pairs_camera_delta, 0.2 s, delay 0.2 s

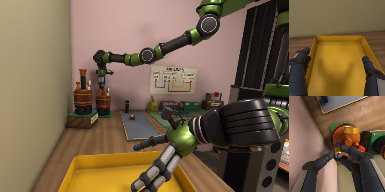R -326 -67 1096, -7 98 17, 1 17 -99, 1, tips 0 -11 144, 12 17 146, -12 -1 144. L -11 156 327, -85 53 1, -9 -15 98, 126, tips 0 75 145, 12 -74 147, -12 -74 147. Base. Camera 361, 6 -98 -18

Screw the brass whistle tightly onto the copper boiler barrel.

R: position x=+1 y=-7 z=-1 rotation rx=+2.5 ry=-25.2 rz=-4.9 grip=+10 thumb thumb_x=+0 thumb_y=-6 thumb_z=+1 index index_x=+0 index_y=+5 index_z=+0 middle middle_x=+0 middle_y=+9 middle_z=+1 | L: position x=+0 y=+0 z=+0 rotation rx=+0.1 ry=+0.0 rz=+0.0 | base forward=+0 left=+0 turn_left=+0.0
